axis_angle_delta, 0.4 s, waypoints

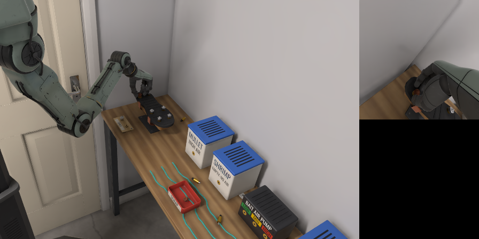R 687 104 126, 0 0 -100, 99 -14 0, 22, tips 20 36 148, 30 77 149, 8 76 150, -13 48 79. Base. Camera -297 -788 1014, 66 43 -62, 60 -79 9

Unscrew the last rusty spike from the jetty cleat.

position: 0.0 0.0 -0.7; rotation: -0.10 0.19 0.98 0.5; gripper: 0.6; thumb: -0.1 0.9 0.1; index: 0.0 -0.8 0.1; middle: 0.0 -0.7 0.0; ring: 0.0 0.1 0.0
base: 0.0 0.0 0.0
